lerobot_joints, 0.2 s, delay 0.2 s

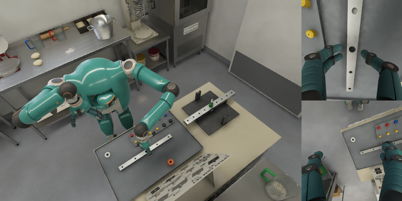R joints 111 48 -51 102 115 -114 -3, 365 -71 328, 0 0 -100, 0 100 0, 126, tips 0 -75 146, 12 74 147, -12 74 147. L joints 84 56 -70 97 -92 87 74, 484 174 44, -1 -1 -100, 96 27 -1, 40, tips 0 29 145, 12 -28 146, -12 -28 146. Torso joints 473. Base. Camera 999 162 1099, -64 11 -76, 29 95 -10
{"right_j1.pos": 111.4, "right_j2.pos": 47.9, "right_j3.pos": -50.7, "right_j4.pos": 101.7, "right_j5.pos": 114.7, "right_j6.pos": -113.7, "right_j7.pos": -2.8, "right_grip.pos": 100, "right_thumb_x.pos": 0.0, "right_thumb_y.pos": -74.9, "right_thumb_z.pos": 145.6, "right_index_x.pos": 11.5, "right_index_y.pos": 73.6, "right_index_z.pos": 146.7, "right_middle_x.pos": -11.5, "right_middle_y.pos": 73.6, "right_middle_z.pos": 146.7, "left_j1.pos": 83.8, "left_j2.pos": 55.7, "left_j3.pos": -69.8, "left_j4.pos": 96.9, "left_j5.pos": -92.0, "left_j6.pos": 86.5, "left_j7.pos": 74.4, "left_grip.pos": 31, "left_thumb_x.pos": 0.0, "left_thumb_y.pos": 28.9, "left_thumb_z.pos": 145.3, "left_index_x.pos": 11.5, "left_index_y.pos": -27.8, "left_index_z.pos": 146.2, "left_middle_x.pos": -11.5, "left_middle_y.pos": -27.7, "left_middle_z.pos": 146.2, "t1.pos": 473.4, "forward.pos": 0.0, "left.pos": 0.0, "turn_left.pos": 0.0}

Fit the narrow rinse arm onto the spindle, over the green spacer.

{"right_j1.pos": 111.5, "right_j2.pos": 47.9, "right_j3.pos": -50.7, "right_j4.pos": 101.7, "right_j5.pos": 114.7, "right_j6.pos": -113.7, "right_j7.pos": -2.8, "right_grip.pos": 100, "right_thumb_x.pos": 0.0, "right_thumb_y.pos": -74.9, "right_thumb_z.pos": 145.6, "right_index_x.pos": 11.5, "right_index_y.pos": 73.6, "right_index_z.pos": 146.8, "right_middle_x.pos": -11.5, "right_middle_y.pos": 73.6, "right_middle_z.pos": 146.8, "left_j1.pos": 81.9, "left_j2.pos": 54.9, "left_j3.pos": -70.7, "left_j4.pos": 96.2, "left_j5.pos": -93.9, "left_j6.pos": 84.6, "left_j7.pos": 74.1, "left_grip.pos": 31, "left_thumb_x.pos": 0.0, "left_thumb_y.pos": 28.5, "left_thumb_z.pos": 145.2, "left_index_x.pos": 11.5, "left_index_y.pos": -27.9, "left_index_z.pos": 146.1, "left_middle_x.pos": -11.5, "left_middle_y.pos": -27.3, "left_middle_z.pos": 146.1, "t1.pos": 473.5, "forward.pos": 0.0, "left.pos": 0.0, "turn_left.pos": 0.0}
